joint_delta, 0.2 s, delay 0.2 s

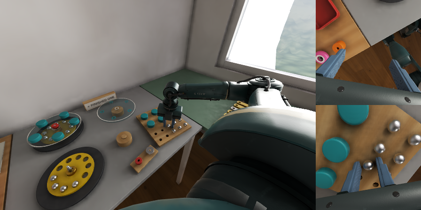R joints 58 78 -71 113 -101 81 88, 381 -376 29, 1 0 -100, -80 -59 0, 30. L joints 111 69 -96 137 -75 94 -155, 300 239 185, 0 0 -100, -69 -72 1, 88. Torso joints 348. Base. Head -41 38. Camera 95 -56 489, 60 -52 -61, -65 -76 0

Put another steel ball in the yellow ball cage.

R500500500500500500497484 B500500500
